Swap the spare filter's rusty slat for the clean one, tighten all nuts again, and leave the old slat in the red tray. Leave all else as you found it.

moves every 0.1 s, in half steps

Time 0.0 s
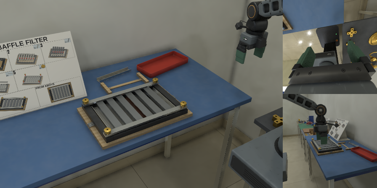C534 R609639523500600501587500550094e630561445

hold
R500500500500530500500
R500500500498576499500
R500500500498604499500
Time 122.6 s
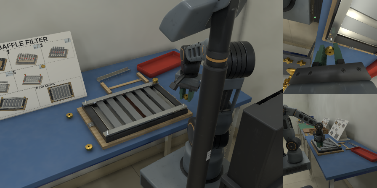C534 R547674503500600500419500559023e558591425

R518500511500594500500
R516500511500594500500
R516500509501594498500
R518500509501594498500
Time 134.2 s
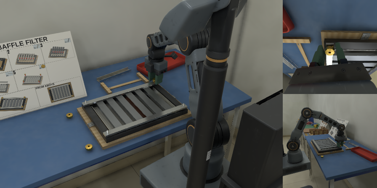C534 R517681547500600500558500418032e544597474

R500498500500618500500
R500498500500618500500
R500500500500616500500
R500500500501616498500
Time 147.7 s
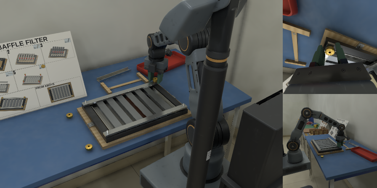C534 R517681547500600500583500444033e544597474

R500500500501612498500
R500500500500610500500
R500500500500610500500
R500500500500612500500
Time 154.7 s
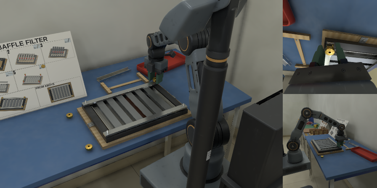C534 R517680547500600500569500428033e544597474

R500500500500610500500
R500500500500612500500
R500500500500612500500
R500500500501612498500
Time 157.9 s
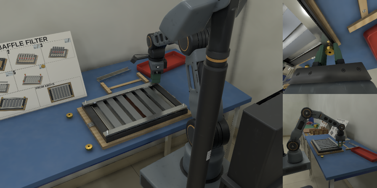C534 R517680547500600501478499598023e544597474

R500500500498390501500
R502500501500390500500
R502500501500388500500
R500498500500388500500
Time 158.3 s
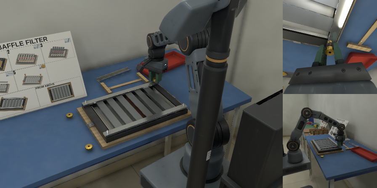C534 R517680547500600500413500549023e544597474

R500496500499388502500
R500494500499396502500
R500494500500436500500
R500498500500478500500
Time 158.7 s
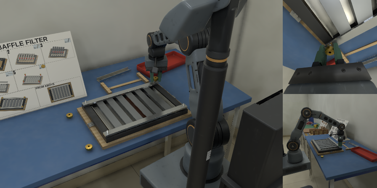C534 R517679547500600500400500491023e544597474

hold
hold
R500488500
R502478501500504500500
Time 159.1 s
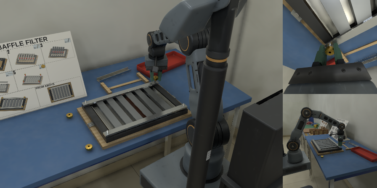C534 R517678547500600500400500491023e544597474

R505474504500524500500
R509476507500550500500
R514484508500574500500
R518496509501592498500
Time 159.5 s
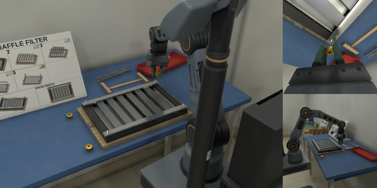C534 R519674549500600500406500534023e545596473

R520500512501598498500
R520500512501600498500
R520500512500600500500
R520500512500600500500
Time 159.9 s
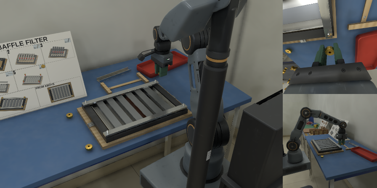C534 R523674551500600500447500585023e546597474

R520500512500600500500
R520500512501600498500
R520500512501600498500
R520500512500602500500
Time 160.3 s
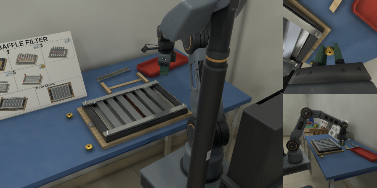C534 R527674554500600500520500598023e547597476

R520498512500602500500
R520500512501600498500
R520502510501600498500
R518508509500596500500
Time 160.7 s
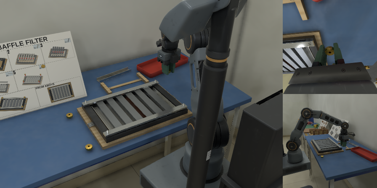C534 R532674556500600500587500549023e548598477

R514540508500574500500
R509572507500550500500
R506578502500526500500
R502562501
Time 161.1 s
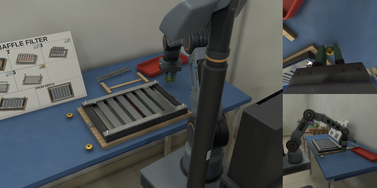C534 R534688557500600500598500518023e548601482

R501544498
R499530498
R500514500
hold
hold
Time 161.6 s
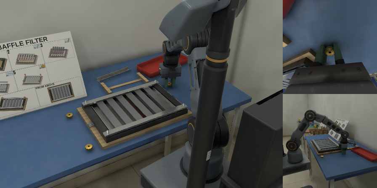C534 R534693557500600500598500519023e548603485

hold
R500502500500500500517
hold
hold
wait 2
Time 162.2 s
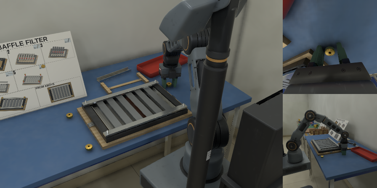C534 R534694557500600500598500519040e548603485

hold
R500488500
R500468500
R500440500500500500493
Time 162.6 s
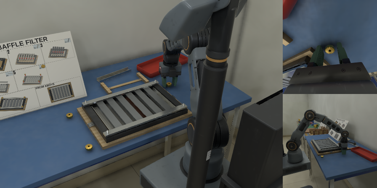C534 R534690557500600500598500519040e548602483

R498414499
R478412490500480500500
R445428468500444500500
R418456452500418500500
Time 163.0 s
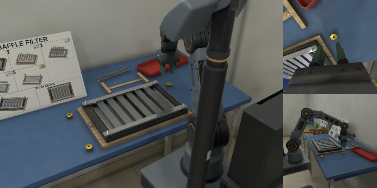C534 R531675556500600501595500530034e548597475

R406482444500404500500
R400498442498398499500
R396500441498396499500
R396500441498396501500
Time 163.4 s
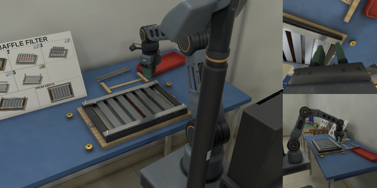C534 R507670542501600501542499591033e542595469

R399502440499396502500
R404502443499400502500
R409500447499408502500
R429512459498428501500
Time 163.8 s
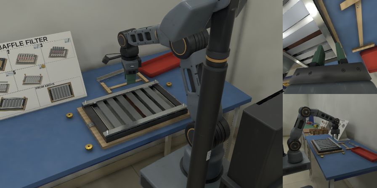C534 R485670529500600501468499595033e536596466

R459532476498458499500
R482538491500482500500
R494526498
R500510500
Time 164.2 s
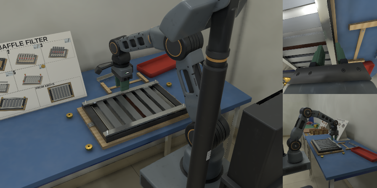C534 R479676526501600500450500586033e533597467

hold
hold
hold
R500514500
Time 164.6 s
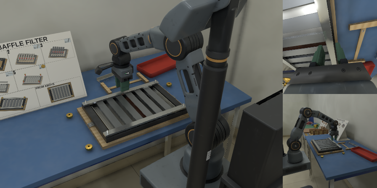C534 R479677526500600500450500587033e533597467

R500528500
R500532500
R500526500
R501514498
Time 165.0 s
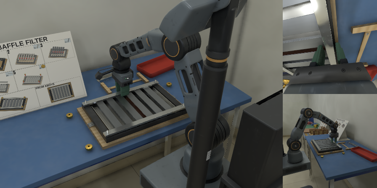C534 R479684526500600500450500587033e531598469

hold
R500500500
R500500500500500500467
hold
hold
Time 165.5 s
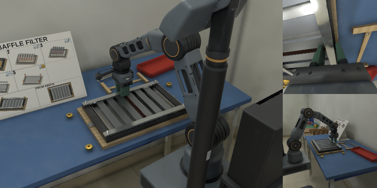C534 R479684526500600500450500587029e531598469

hold
hold
hold
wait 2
R502490501
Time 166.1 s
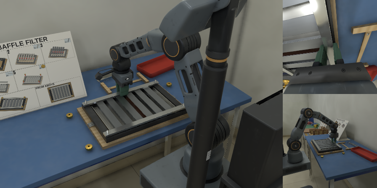C534 R479683526500600500450500587021e531598469

R502478501
R500466500
R504458501500502500500
R527454508500514500500
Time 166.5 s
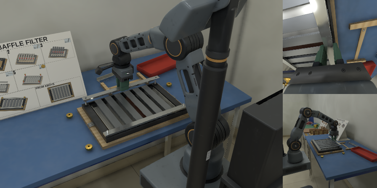C534 R480676526500600500452500588021e533597467

R556456514499532502500
R591474522500552500500
R615490527500566500500
R625498529500570500500
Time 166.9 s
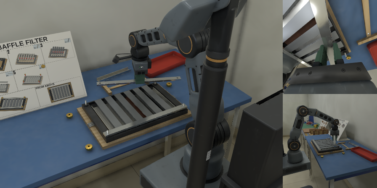C534 R502671531499600500492500600021e542593463

R627500530501572498500
R627500530499572498500
R626500532499572498500
R626500532501572498500
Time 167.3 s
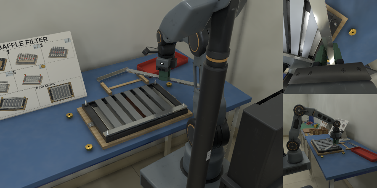C534 R529671538499600500545501589021e550592461

R627500530501572498500
R625508529501572498500
R617522529501566498500
R581554521501546498500
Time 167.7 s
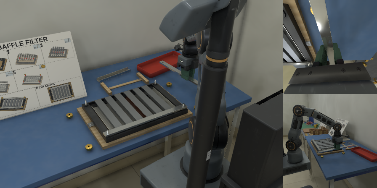C534 R555675544499600500583501556021e555593464

R545584511501524498500
R517584505501510498500
R504566501
R498546499
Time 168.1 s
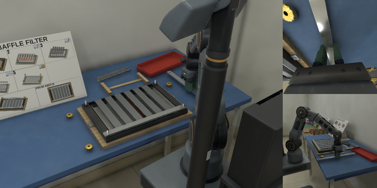C534 R559691545500600500587500550021e557596472

R498530499
R500514500
hold
R500502500
hold
R500502500500500500515
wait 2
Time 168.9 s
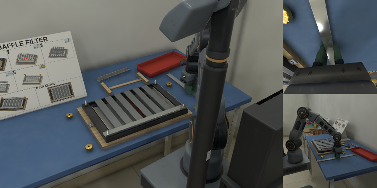C534 R559694545500600500587500550021e557596474

hold
hold
hold
R500498500
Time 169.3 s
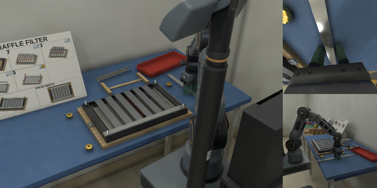C534 R559694545500600500587500550036e557596474

R500482500
R500462500500500500497
R500438500
R497422497500498500500
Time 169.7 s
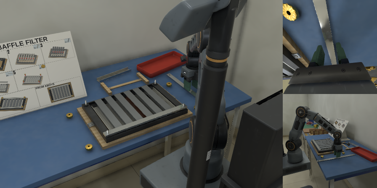C534 R559686545500600500587500550033e557595471

R481414478500484500500
R463424454498468499500
R445454430498452499500
R433486414500440500500
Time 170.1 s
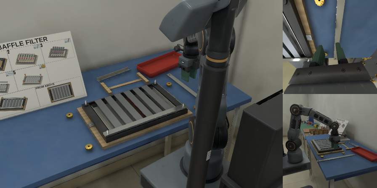C534 R551671535500600500574499568033e555591456

R427500406499436502500
R427502406498436501500
R427502406498436499500
R427500406500436500500
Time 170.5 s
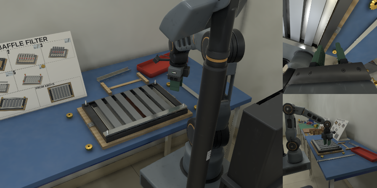C534 R535671515501600501534499594033e556589439

R427500406499436502500
R426502408498436501500
R426502408498434501500
R428502409498436501500
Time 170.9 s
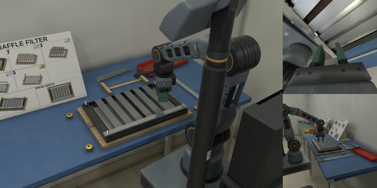C534 R519671495500600501486499599033e564590430

R435502415498442501500
R444506428498450499500
R463522454498468499500
R483538479498484501500
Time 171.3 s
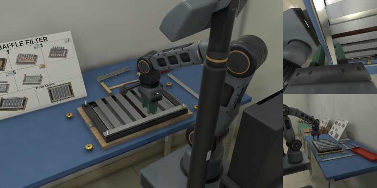C534 R507673480501600501452500588033e568591431

R495532495
R499516498
hold
hold
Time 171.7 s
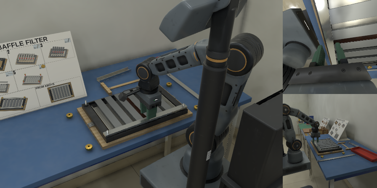C534 R506677479500600500450500587033e567590433

hold
R499514502
R499528502
R500530500
